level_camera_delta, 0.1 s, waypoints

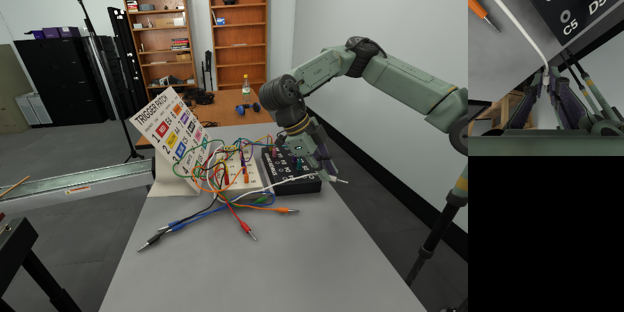R 222 334 480, 52 85 -7, 54 -27 80, 13. Base. Camera 447, -3 49 87, 100 6 0

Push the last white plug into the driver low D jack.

R500500500500501501487 B445456500
